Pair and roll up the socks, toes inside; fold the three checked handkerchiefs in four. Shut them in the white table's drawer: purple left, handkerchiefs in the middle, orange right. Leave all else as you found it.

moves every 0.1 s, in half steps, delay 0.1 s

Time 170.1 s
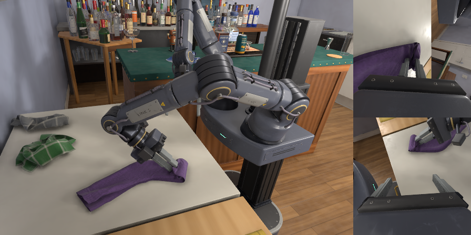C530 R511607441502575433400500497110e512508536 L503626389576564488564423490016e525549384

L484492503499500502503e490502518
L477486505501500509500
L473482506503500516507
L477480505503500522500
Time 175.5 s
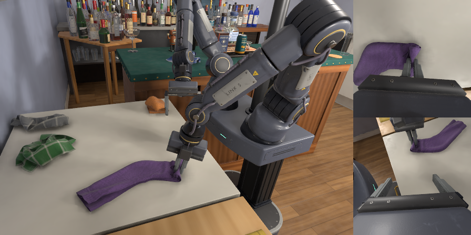C530 R511607441502575433400500497110e512508536 L507630389480598504597521484007e571515372

hold
hold
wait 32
L511498504499500497500
L525498506499500496500
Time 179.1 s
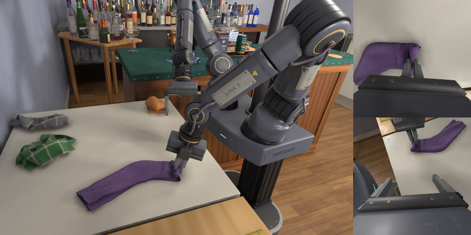C530 R511607441502575433400500497110e512508536 L507630389480598504597521484007e571515372

L540496507498500493500
L550494508497500491500
L551494511497500489500
L551494511499500489500
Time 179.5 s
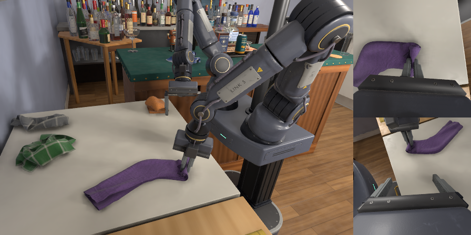C530 R511607441502575433400500497110e512508536 L514629390484599502597516484007e574513374

L551492511500500487500
L552490509497500489500
L551490511497500489500
L549490510497500489500
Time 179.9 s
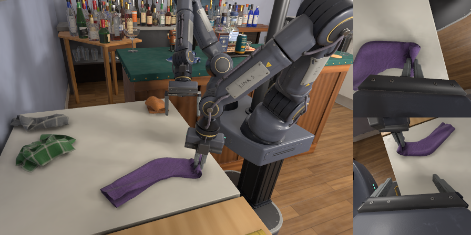C530 R511607441502575433400500497110e512508536 L527627392494600501598506484007e580509377

L537492508499500491500
L527494507500500494500
L516496503
hold
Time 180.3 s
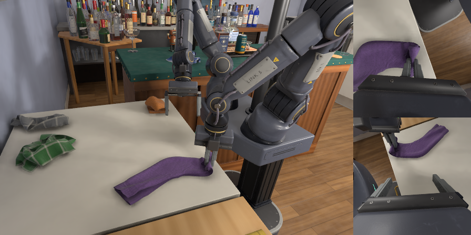C530 R511607441502575433400500497110e512509536 L533626394499600500599501484007e582508379

hold
hold
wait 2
L497496501498500493500
L496490501496500486500
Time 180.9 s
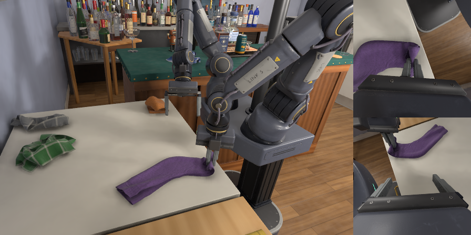C530 R511607441502575433400500497110e512508536 L534626394500600500599500484007e582507379

L495486503496500480500
L493486502498500476500
L491486503496500473500
L491488503494500473500
